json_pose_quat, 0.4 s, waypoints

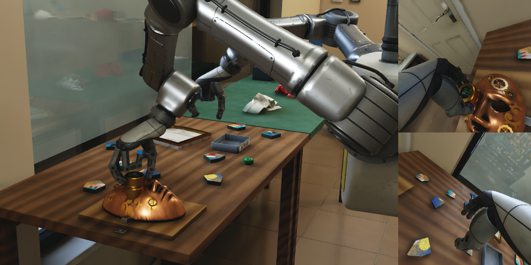R 562 -331 989, 0 0 -100, 100 -10 0, 58, tips 13 14 134, 26 88 135, 6 87 136, -11 43 72. L 614 33 914, 1 0 -100, -76 -65 0, 44, tips 13 -19 134, 26 -79 136, 7 -79 135, -11 -43 71. Base. Camera 46 1139 1389, 33 -90 -28, -94 -35 2
{"right": {"position": [0.562, -0.331, 0.989], "rotation": [0.001, 0.741, 0.672, 0.000], "gripper": 0.058, "thumb": [0.013, 0.014, 0.134], "index": [0.026, 0.088, 0.135], "middle": [0.006, 0.087, 0.136], "ring": [-0.011, 0.043, 0.072]}, "left": {"position": [0.614, 0.033, 0.914], "rotation": [0.001, -0.908, 0.419, -0.002], "gripper": 0.044, "thumb": [0.013, -0.019, 0.134], "index": [0.026, -0.079, 0.136], "middle": [0.007, -0.079, 0.135], "ring": [-0.011, -0.043, 0.071]}, "base": [0.000, 0.000, 0.000]}

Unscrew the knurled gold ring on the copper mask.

{"right": {"position": [0.562, -0.331, 0.988], "ring": [-0.011, 0.044, 0.071]}, "left": {"position": [0.614, 0.032, 0.913], "rotation": [0.002, -1.000, 0.017, -0.001], "gripper": 0.026, "thumb": [0.017, -0.058, 0.122], "index": [0.024, -0.060, 0.131], "middle": [0.006, -0.062, 0.129], "ring": [-0.011, -0.043, 0.068]}}
